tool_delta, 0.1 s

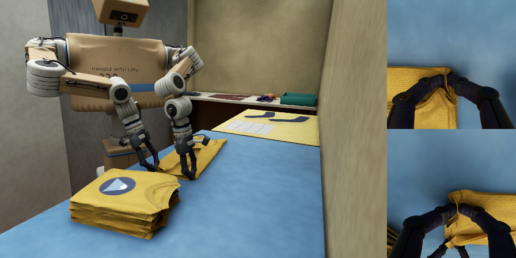R -138 353 767, 40 91 -10, 35 -5 94, 0, tips 0 0 144, 0 17 145. L -1 353 712, 18 98 -1, -35 6 -94, 0, tips 0 0 144, 0 -16 144. Base. Camera 1169, 1 26 97, 100 -2 0

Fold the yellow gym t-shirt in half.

R500500501500500500500t500524482i500461476 L500500501500500500500t500475481i500540475 B500500500
